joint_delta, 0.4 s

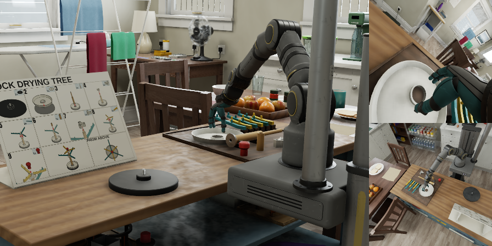R joints 33 46 7 82 12 17 -25, 589 -237 54, 1 -1 -100, 97 -25 1, 62, tips 13 2 105, 18 77 106, 3 77 105. Torso joints 522. Base. Camera -724 1235 495, 69 -69 -21, -70 -71 2

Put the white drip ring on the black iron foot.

R503517505499500485495495t500501500i500499499m500497500 B500500500
